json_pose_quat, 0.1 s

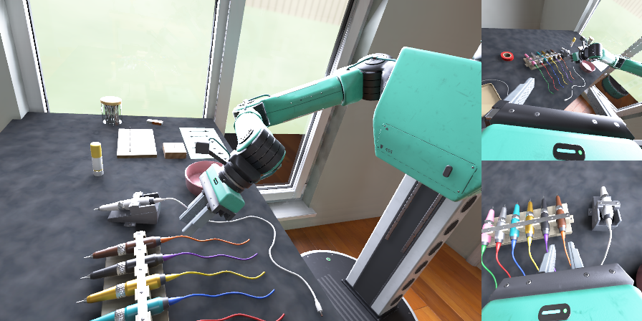R 701 -92 839, 60 -8 -80, -15 -99 -1, 26. L 552 306 1050, 40 -80 -44, -81 -53 24, 110. Camera 859 285 1224, -49 -73 -48, -87 47 17
{"right": {"position": [0.701, -0.092, 0.839], "rotation": [0.020, 0.945, -0.070, 0.318], "gripper": 0.026}, "left": {"position": [0.552, 0.306, 1.050], "rotation": [0.336, 0.776, -0.346, 0.406], "gripper": 0.110}}

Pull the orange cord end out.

{"right": {"position": [0.716, -0.097, 0.820], "rotation": [0.022, 0.945, -0.069, 0.319]}, "left": {"rotation": [0.336, 0.776, -0.346, 0.407]}}
